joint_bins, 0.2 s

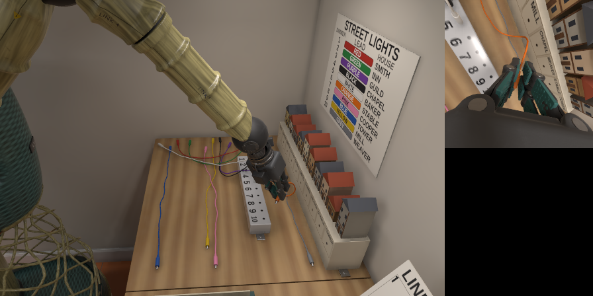R joints 141 11 -5 101 11 -12 120, 859 -347 127, 47 4 -88, 55 -79 26, 9. Torso joints 557. Base. Camera 483 -939 718, 27 79 -55, 95 -32 1

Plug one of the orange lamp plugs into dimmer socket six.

128 130 141 146 141 186 149 1 128 128 128 128
